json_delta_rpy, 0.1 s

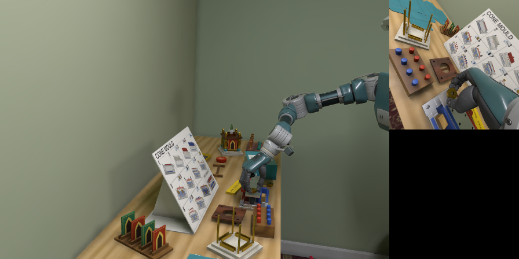R 601 49 86, 0 0 -100, 96 27 0, 23, tips 15 26 125, 24 63 126, 7 65 125, -10 43 56, -22 42 51. Base. Camera 878 1297 617, -4 -97 -24, -100 3 3

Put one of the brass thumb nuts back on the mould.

{"arm": {"position": {"x": 0.6, "y": -0.5, "z": -0.3}, "rotation": {"roll": -0.1, "pitch": -0.2, "yaw": -0.2}, "grip": 0.26, "thumb": {"thumb_x": -0.1, "thumb_y": -0.9, "thumb_z": 0.0}, "middle": {"middle_x": 0.0, "middle_y": 1.0, "middle_z": -0.1}}}
